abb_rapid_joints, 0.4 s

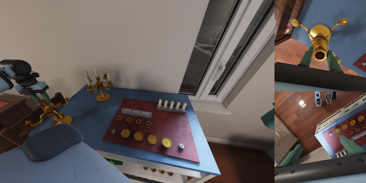R joints 139 34 -67 109 127 -115 88, 334 -147 480, 0 0 -100, 0 100 0, 110. L joints 103 110 -80 86 93 -92 -165, 234 727 222, 0 0 -100, 62 -78 0, 39. Torso joints 451. Base. Head 30 36. Camera 163 44 590, 70 40 -59, 50 -87 0
T_ROB_R: MoveAbsJ [138.5,34.3,-67.3,109.3,127.1,-115.0,88.3], vmax, fine, tool0;
T_ROB_R: g_MoveTo 110.0;
T_ROB_L: MoveAbsJ [103.1,109.9,-79.9,85.8,92.6,-92.3,-165.2], vmax, fine, tool0;
T_ROB_L: g_MoveTo 39.4;
Set_torso [450.8];
Set_base [0.0,0.0,0.0];
Set_head [30.1,36.4];

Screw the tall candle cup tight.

T_ROB_R: MoveAbsJ [138.7,34.2,-67.2,109.1,127.2,-115.1,88.3], vmax, fine, tool0;
T_ROB_L: MoveAbsJ [103.5,110.0,-79.9,86.1,92.2,-92.7,-159.7], vmax, fine, tool0;
T_ROB_L: g_MoveTo 42.5;
Set_torso [449.8];
Set_base [0.1,0.0,0.0];
